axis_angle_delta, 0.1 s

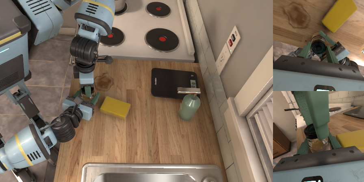R 336 261 48, -41 89 -20, 91 42 1, 59. L 342 251 97, 0 1 -100, 79 -62 0, 50. Camera 831 -98 865, -36 49 -79, 72 69 10

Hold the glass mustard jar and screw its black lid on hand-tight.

right position: 0.0 0.0 0.0; rotation: -0.31 -0.91 -0.26 0.1; gripper: 4.9
left position: 0.0 0.0 -0.6; rotation: 0.00 0.00 -1.00 0.5; gripper: 4.0
